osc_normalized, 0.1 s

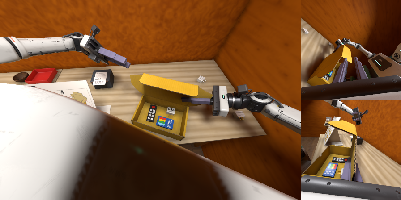R 446 -12 939, -10 93 -34, 99 11 0, 3. L 407 263 1084, -7 -100 -5, -46 -1 89, 26. Base. Head 24 57. Camera 133 29 1343, 49 22 -84, 41 -91 0

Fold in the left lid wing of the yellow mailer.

[0.000, 0.000, 0.000, 0.000, 0.000, 0.000, 1.00, 0.112, -0.003, -0.015, 0.027, -0.175, -0.017, 0.59, 0.000, 0.000, 0.000, 0.000, 0.000]
